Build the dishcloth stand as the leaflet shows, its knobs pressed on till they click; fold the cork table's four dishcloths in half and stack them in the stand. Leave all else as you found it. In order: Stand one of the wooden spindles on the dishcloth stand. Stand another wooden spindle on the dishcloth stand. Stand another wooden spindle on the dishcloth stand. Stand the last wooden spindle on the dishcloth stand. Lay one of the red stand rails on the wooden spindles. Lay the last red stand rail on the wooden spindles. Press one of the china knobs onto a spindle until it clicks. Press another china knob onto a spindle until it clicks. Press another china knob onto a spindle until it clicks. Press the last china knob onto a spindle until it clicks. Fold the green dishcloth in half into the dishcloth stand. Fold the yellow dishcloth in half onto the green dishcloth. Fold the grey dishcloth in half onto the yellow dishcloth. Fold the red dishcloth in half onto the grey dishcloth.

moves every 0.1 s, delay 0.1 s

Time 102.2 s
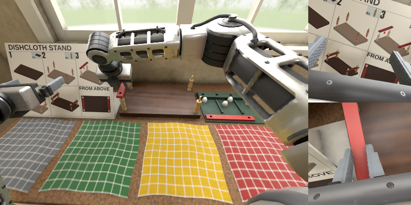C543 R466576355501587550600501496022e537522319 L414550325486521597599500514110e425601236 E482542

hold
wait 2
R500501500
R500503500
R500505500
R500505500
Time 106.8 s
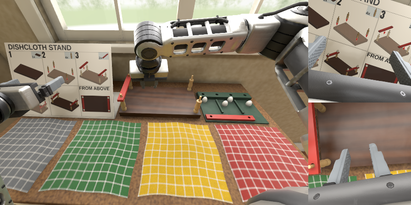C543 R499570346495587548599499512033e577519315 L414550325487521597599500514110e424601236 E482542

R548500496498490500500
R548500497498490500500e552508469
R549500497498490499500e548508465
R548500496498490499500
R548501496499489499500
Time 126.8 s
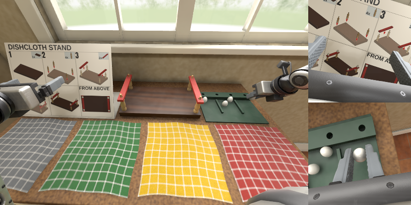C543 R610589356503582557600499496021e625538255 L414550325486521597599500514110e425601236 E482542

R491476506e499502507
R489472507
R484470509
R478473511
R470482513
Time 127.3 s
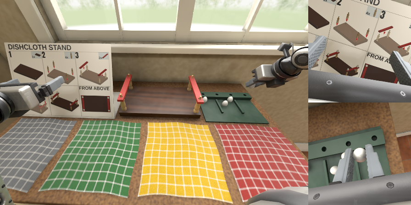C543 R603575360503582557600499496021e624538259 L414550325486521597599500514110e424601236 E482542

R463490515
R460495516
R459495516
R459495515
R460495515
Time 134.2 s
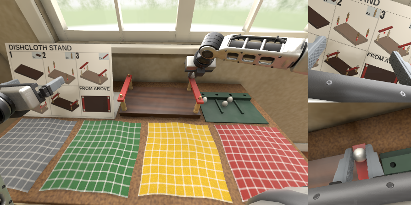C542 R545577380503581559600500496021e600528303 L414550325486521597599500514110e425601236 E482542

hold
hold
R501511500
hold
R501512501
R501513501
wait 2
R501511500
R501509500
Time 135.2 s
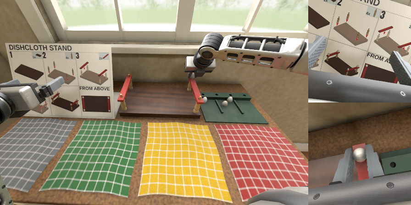C542 R545577381503581559600499496021e600528303 L414550325486521597599500514110e425601236 E482542

R501507500
R501504500
R501502501
R501500500
R500499500
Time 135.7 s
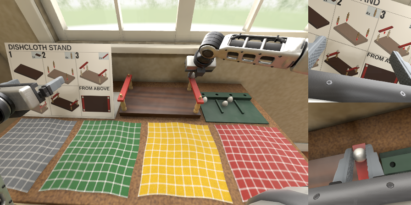C543 R545577380503582558600499496021e600528303 L414550325486521597599500514110e425601236 E482542

R500498500
hold
R500498500
hold
hold
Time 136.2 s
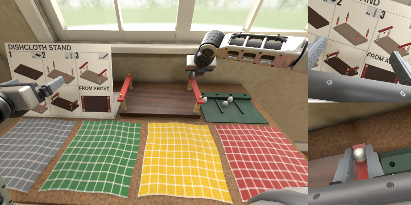C543 R545576380503582557600499496021e599527303 L414550325486521597599500514110e425601236 E482542

R500501500
R500503500
R500504500
R500503500
hold
hold
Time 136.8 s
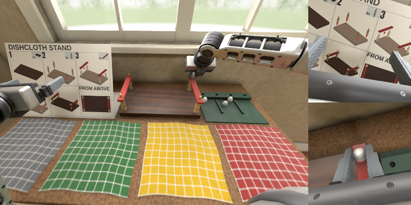C543 R545577380503582558600499496021e599528303 L414550325486521597599500514110e425601236 E482542

R500502500500500500513
R500501500
hold
hold
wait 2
R500495497
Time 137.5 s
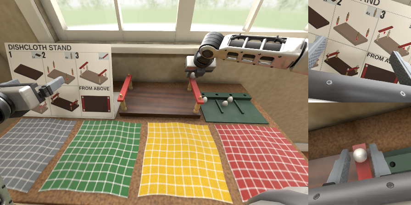C543 R545577380503582558600499496034e599528303 L414550325486521597599500514110e425601236 E482542

R500490493
R500485489
R499483487
R499484489
R500488492
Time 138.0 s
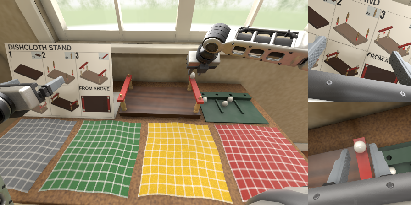C543 R545569375503582558600499496034e602526301 L414550325486521597599500514110e425601236 E482542

R500495496
R500499499
hold
hold
R504500499500499500500
R508500498501498500500
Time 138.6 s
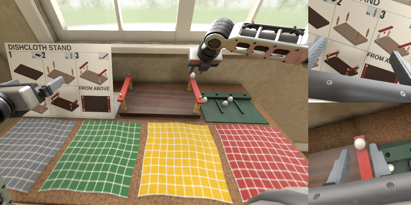C543 R546568374503582558600499496034e603526300 L414550325486521597599500514110e425601236 E482542

R512499496503498500500
R515499495504497500497
R520500494504496500500
R524500492505496500500
R525502490506495501500
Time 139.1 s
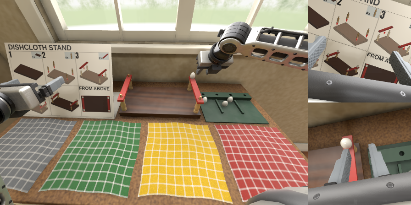C543 R555568370499577564600499502031e612529290 L414550325486521597599500514110e425601236 E482542

R523507487506495501500
R517515483506495500500
R510522479506495500500
R506525477506495501500
R505525478506496501500
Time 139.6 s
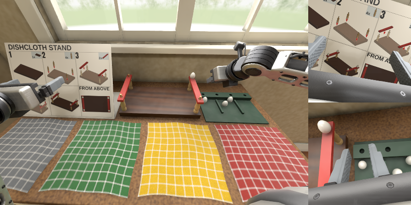C543 R564576361491569572599500512031e621534272 L414550325486521597599500514110e425601236 E482542

R504526481505496501500
R502527485504497501500e503504483
R498526495502498500500e500503499
R495523506
R494521509500500500500
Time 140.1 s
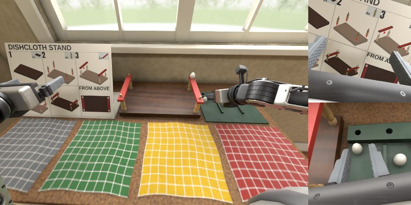C543 R564589355487564576599500517031e623536266 L414550325486521597599500514110e424601236 E482542

R495517507
R496512505
R497508503
R499505502
hold
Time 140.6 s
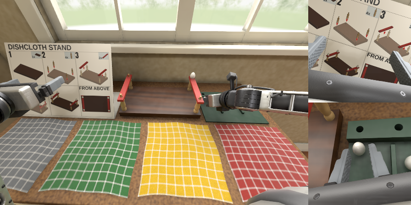C543 R562596358487564576599500517031e621536273 L414550325486521597599500514110e425601236 E482542

R500500500
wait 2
R500500501
R499501501
R498502502
R498503503
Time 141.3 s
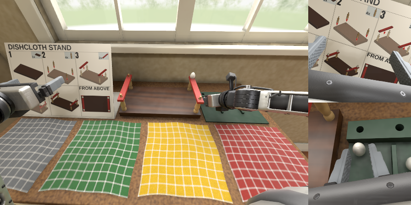C543 R561597359487564576599500517031e620536274 L414550325486521597599500514110e425601236 E482542

R499504504
R499504505
R499504504
R499503503
R500502503
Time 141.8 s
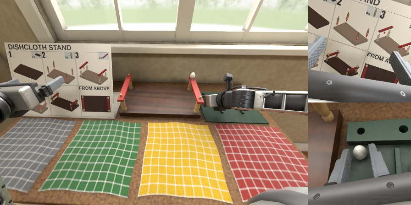C543 R561599361487564576599500517031e619536277 L414550325486521597599500514110e425601236 E482542

R500502502
hold
hold
hold
R500500500500500500469
hold
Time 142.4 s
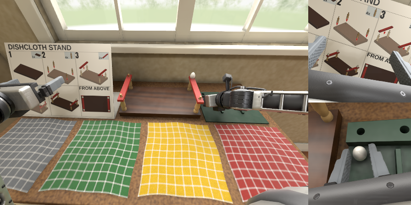C543 R560600362487564576599500517031e619536278 L414550325486521597599500514110e425601236 E482542

hold
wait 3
R500498500
R501496499
R503495498
R504494498
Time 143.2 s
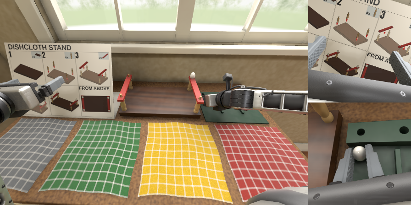C543 R561598361487564576599500517021e619536276 L414550325486521597599500514110e425601236 E482542

R504491498
R504490497
R504491497
R504493498
R503495499
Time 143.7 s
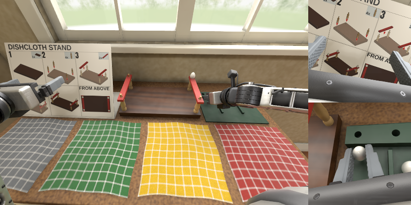C543 R563594360487564576599500517021e621535272 L414550325486521597599500514110e425601236 E482542

R502496499
hold
R500499500
hold
R500500500
R500499500
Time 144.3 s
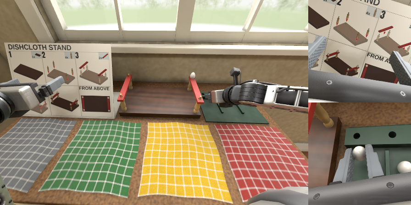C543 R564592360487564576599500517021e621535271 L414550325486521597599500514110e425601236 E482542

R501495500
R501490500
R501484499
R501478500
R501473500
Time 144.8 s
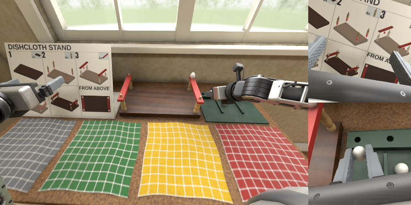C543 R564585359487564576599500517021e622535269 L414550325486521597599500514110e425601236 E482542

R501469501
R494467502500499500500
R484469505500497500500
R471477509500496500500
R461485511500494500500
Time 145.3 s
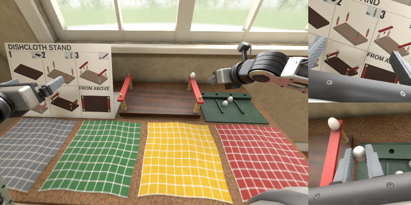C543 R558570362484564575598500520021e621534273 L414550325486521597599500514110e424601236 E482542

R456489512500492500500e484490535
R455492511500491500500e482488534 Le499500499
R454496510501489500500
R454499511501488500500
R453501510500487500500
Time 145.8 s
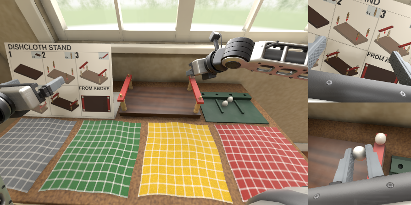C543 R532566368471564571592499538021e610529291 L414550325486521597599500514110e424601236 E482542

R453501509500486500500
R453501509500486501500
R453501509500486501500e472493525
R453501509500486500500e470492524
R454500509500487500500e470496522
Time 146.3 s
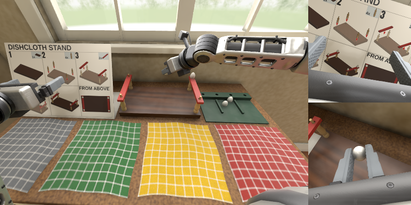C543 R509567372455564562581500559021e599526303 L414550325486521597599500514110e424601236 E482542

R455501509500488500500e467496521
R455501510501490500500
R455502510501494500500
R456502510500497500500
R461501509
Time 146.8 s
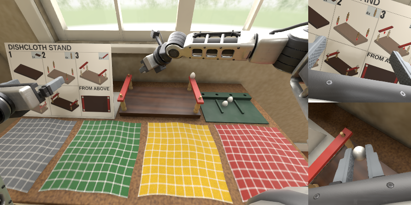C543 R481568378445565552568499573021e575525317 L414550325486521597599500514110e424601236 E482542

R466502508500499501500
R473504507
R480506506
R487508504
R492507503e489500502
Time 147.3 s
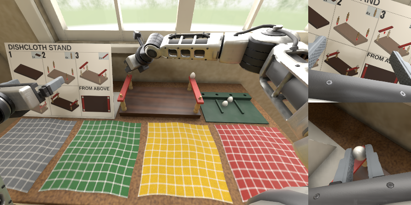C543 R467571382444564552568500574021e562527320 L414550325486521597599500514110e424601236 E482542

R496504502
hold
hold
R501501500
R501503500
R501503500
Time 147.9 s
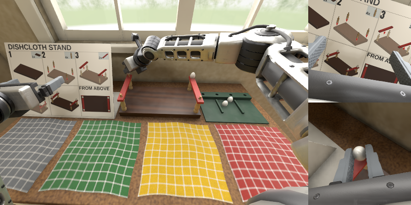C543 R466572382444564552568500574021e560527320 L414550325486521597599500514110e424601236 E482542

R500503500
R500503500
R500503500
R500502500
R500502500
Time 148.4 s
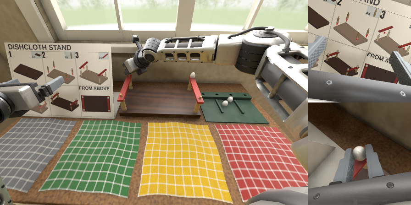C543 R466573382444564552568500574021e560528320 L414550325486521597599500514110e424601236 E482542

hold
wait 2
R500501500
R500502500
R500503500
R500504500
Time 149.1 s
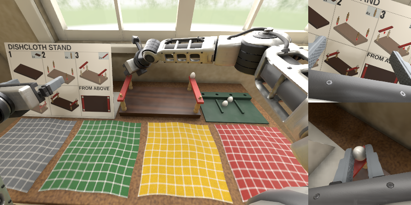C543 R466574382444564552568500574021e560528320 L414550325486521597599500514110e424601236 E482542

R500504500
R500504500
R500503500
R500503500
R500503500
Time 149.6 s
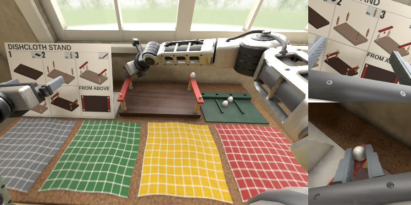C543 R466576382443564552568500574021e560529321 L414550325486521597599500514110e424601236 E482542

R500504500
hold
hold
hold
R500505500
R500506500
hold
R500507500
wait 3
R501508500
R501509500
hold
hold
R501510500
R501511500
R501512500498500498500
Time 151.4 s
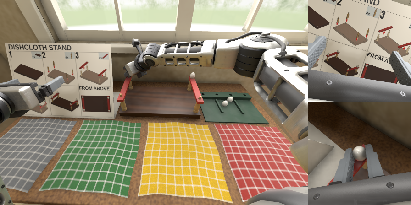C542 R466576383443562553568500574021e560530321 L414550325486521597599500514110e424601236 E482542

hold
hold
R501513500
hold
R501514500
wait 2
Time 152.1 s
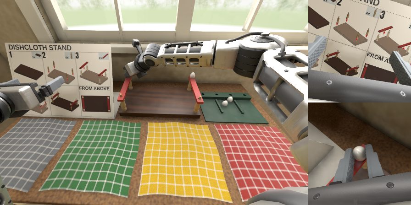C542 R466576383443563553567500574021e560530321 L414550325486521597599500514110e424601236 E482542

R501512499
R501510499
R500508500
R500505500
R500503500
R500501500
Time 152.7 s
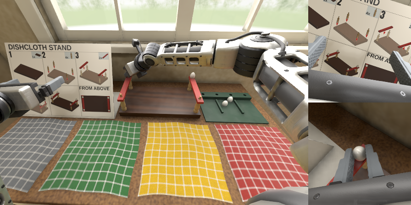C543 R466576383443564552568500574021e560530321 L414550325486521597599500514110e424601236 E482542

R501499499
R501498499
R500498500
hold
hold
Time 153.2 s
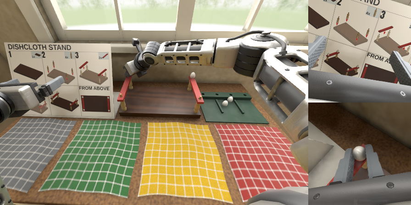C543 R466576382444565552568500574021e560529321 L414550325486521597599500514110e424601236 E482542

hold
R500501500
R500502500
R500503500
hold
R500502500
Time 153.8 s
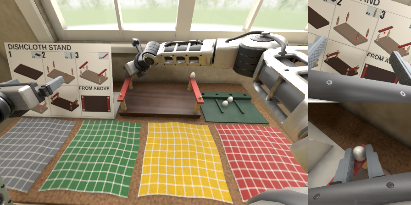C543 R466576383444564552568500574021e560530321 L414550325486521597599500514110e424601236 E482542

hold
hold
R500502500500500500512
R500501500
hold
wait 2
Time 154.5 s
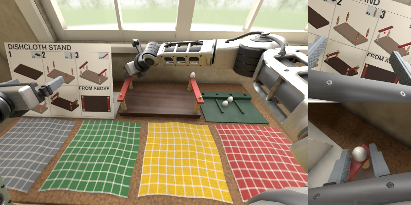C543 R466577382444564552568500574033e560530321 L414550325486521597599500514110e424601236 E482542

hold
R503496497
R507492493
R512487490
R513485488e517489496
R511486489e514488496
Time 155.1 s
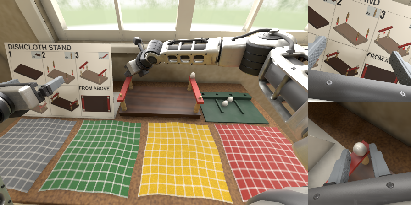C543 R470572379444564552568500574033e566527319 L414550325486521597599500514110e424601236 E482542

R509490492
R505496496
hold
hold
hold
hold
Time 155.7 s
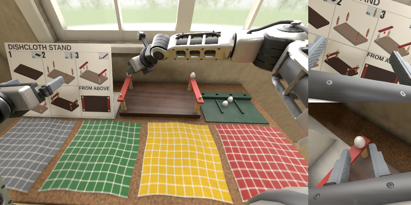C543 R473569376444564552568500574033e569525318 L414550325486521597599500514110e424601236 E482542

R503499498499499499500
R507498495499499498500
R512497493498499498500
R517497491497498497500
R521496489497497497500
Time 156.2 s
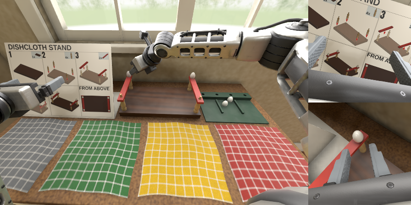C543 R478568373445568549566500575033e574523317 L414550325486521597599500514110e424601236 E482542

R525496488497497496500
R531498490497496496500
R536499492498494497500
R542500492498492498500
R546500491498492497500
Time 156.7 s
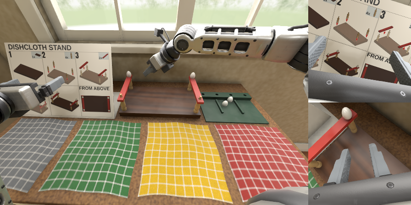C543 R496567368445573540558499581033e589524310 L414550325486521597599500514110e424601236 E482542

R547501491498492497500e533503477
R547500491498492497500
R548500491499491497500
R548501491499491497500
R548501492498492497500
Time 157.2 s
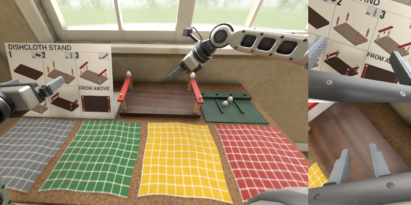C543 R523567363443577529544499590033e606528296 L414550325486521597599500514110e424601236 E482542

R548501492498492496500
R548500491498491496500
R548501491498491497500
R547505493499491497500
R547510495499489497500
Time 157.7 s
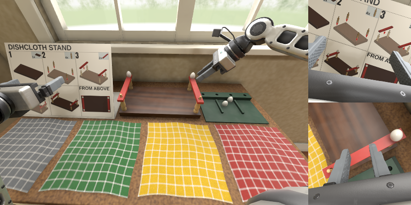C543 R550568358444581518529499596033e615531285 L414550325486521597599500514110e424601236 E482542

R547513496499488498500
R546515496499487498500
R546516496500487498500
R545516496500487498500
R545517496500488498500
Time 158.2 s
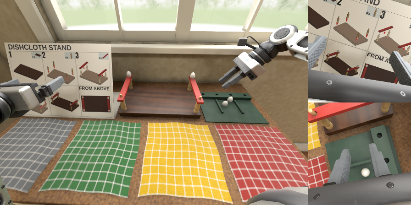C543 R576575356444583503505500600033e616533283 L414550325486521597599500514110e424601236 E482542

R540520497500488497500
R522526497500491498500e496500507
R503532497500495499500e497501504 Le500500500
R495533498500498499500
R493529499500499500500
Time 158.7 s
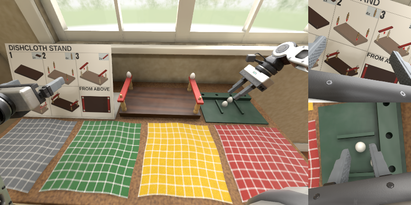C543 R585590354446584495491500600033e615534285 L414550325486521597599500514110e424601236 E482542

R492523498500499500500
R492518498
R493513499
R494509500
R497505500
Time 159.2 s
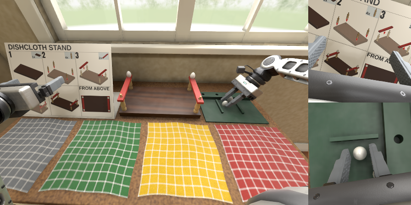C543 R581600353446584495490500600033e614536287 L414550325486521597599500514110e424601236 E482542

hold
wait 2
R500500500500500500496
R500500499
hold
hold
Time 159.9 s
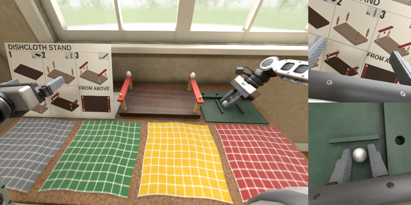C543 R581600353446584495490500600029e614536286 L414550325486521597599500514110e424601236 E482542

hold
hold
hold
R500500500500500500471
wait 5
R500495500
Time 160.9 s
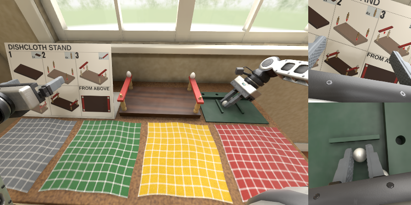C543 R581600353446584495490500600022e614536286 L414550325486521597599500514110e424601236 E482542

R500489500
R499484500
R499479500500501500500
R496473500500504500500
R492468499500507500500
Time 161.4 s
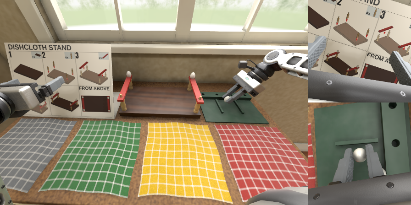C543 R580590353446584497493500600022e615534284 L414550325486521597599500514110e424601236 E482542

R490463498500510500500
R488460498500511500500
R485463499500512500500
R481470500500513500500
R476482500500514501500
